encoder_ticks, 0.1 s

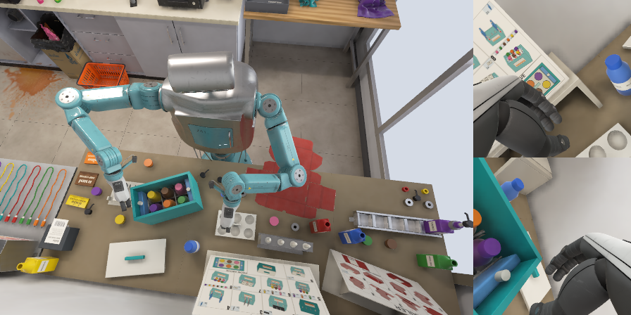R joints 123 77 -121 129 57 -55 28, 465 -327 272, 17 -27 -95, 88 48 2, 44, tips 15 17 124, 21 76 125, 4 77 125. L joints 64 29 -53 117 35 -103 60, 499 119 262, 0 0 -100, -100 1 0, 18, tips 15 -31 124, 21 -63 125, 4 -63 125. Torso joints 326. Base. Camera 597 178 1205, -38 -5 -93, -11 99 -1
3450,2927,671,3514,2698,1421,2370,44,15,17,124,21,76,125,4,77,125,2775,2381,1442,3382,2448,875,2730,18,15,-31,124,21,-63,125,4,-63,125,326,0,0,2048

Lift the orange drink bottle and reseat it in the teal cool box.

3448,2915,678,3486,2795,1489,2238,44,15,17,124,21,76,125,4,76,125,2776,2381,1443,3382,2448,875,2730,18,15,-30,124,21,-64,125,4,-63,125,326,0,0,2048
